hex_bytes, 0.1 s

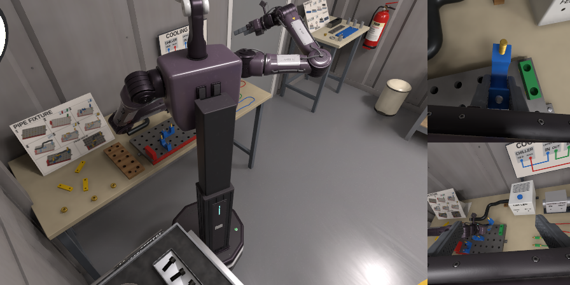R 146 559 1385, -81 50 30, 50 33 80, 110. L -248 1023 1317, -25 82 51, 90 1 44, 24. Base. Camera 1126, 0 70 71, 100 0 0

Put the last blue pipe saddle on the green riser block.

8008008008008008000007FC91283088B7F973FDD4800800800
